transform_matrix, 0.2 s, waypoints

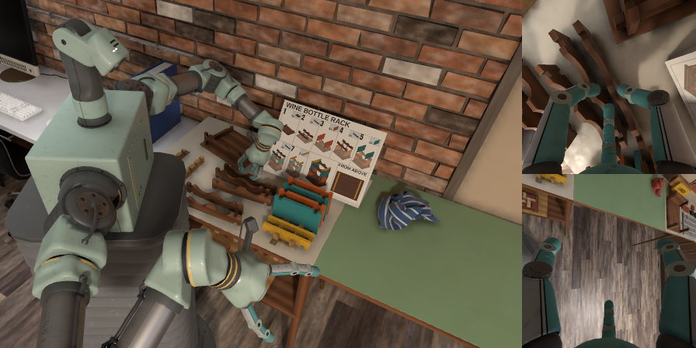R 408 -307 397, 61 26 -75, 56 -81 18, 142, tips 0 -82 147, 71 41 147, -71 41 147. L 386 432 66, -26 17 -95, 55 83 0, 30, tips 0 23 147, 20 -12 146, -20 -12 147. Base. Camera 323 -710 1020, 7 76 -64, 100 -4 6
right matrix: 0.556 0.564 0.611 0.408 0.530 -0.806 0.262 -0.307 0.640 0.178 -0.747 0.397; gripper: 0.142; thumb: 0.000 -0.082 0.147; index: 0.071 0.041 0.147; middle: -0.071 0.041 0.147
left matrix: -0.792 0.554 -0.258 0.386 0.527 0.833 0.170 0.432 0.309 -0.001 -0.951 0.066; gripper: 0.030; thumb: 0.000 0.023 0.147; index: 0.020 -0.012 0.146; middle: -0.020 -0.012 0.147
base: 0.000 0.000 0.000

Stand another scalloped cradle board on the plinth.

right matrix: 0.555 0.564 0.611 0.407 0.530 -0.806 0.262 -0.307 0.641 0.178 -0.747 0.397
left matrix: -0.793 0.554 -0.253 0.386 0.528 0.832 0.169 0.431 0.304 0.000 -0.953 0.043; index: 0.020 -0.012 0.147
